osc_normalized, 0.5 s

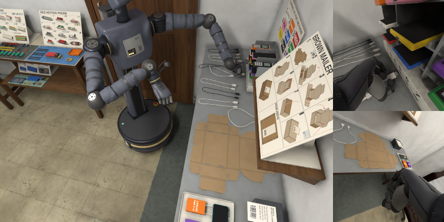R 505 -58 969, 0 0 -100, 100 0 0, 12, tips 17 28 106, 17 66 108, 6 44 74, -10 40 66, -22 39 60. L 510 618 785, 35 27 -90, 59 -81 -1, 4, tips 19 -33 106, 18 -59 108, 6 -45 62, -11 -44 55, -22 -42 50. Base. Camera 1133 -464 1804, -54 34 -77, 60 80 -6

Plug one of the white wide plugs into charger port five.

[0.000, 0.000, 0.000, 0.000, 0.000, 0.000, 0.74, 0.000, 0.000, 0.000, 0.000, 0.000, 0.000, 0.000, 0.000, 0.000, 0.000, 0.000, 0.000, 0.000, 0.000, 0.000, 0.009, 0.006, -0.002, 0.002, -0.002, 0.006, 1.00, -0.010, 0.065, 0.040, -0.016, -0.058, 0.039, 0.000, 0.000, 0.000, 0.000, 0.000, 0.000, 0.000, 0.000, 0.000, 0.000, 0.000, 0.000]
